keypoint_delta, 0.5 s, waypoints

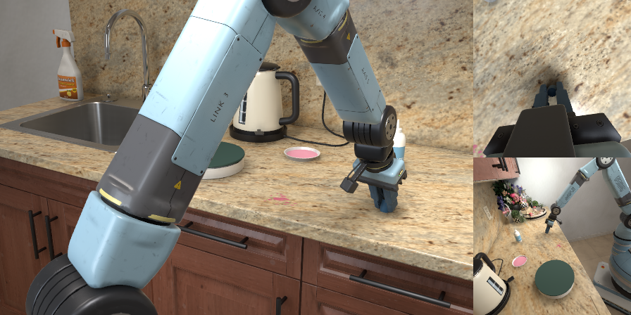R 323 495 1081, 31 89 34, 74 0 -67, 20. Camera 1425, 0 34 94, 100 0 0

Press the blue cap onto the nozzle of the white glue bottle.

R502484507515501487486501513
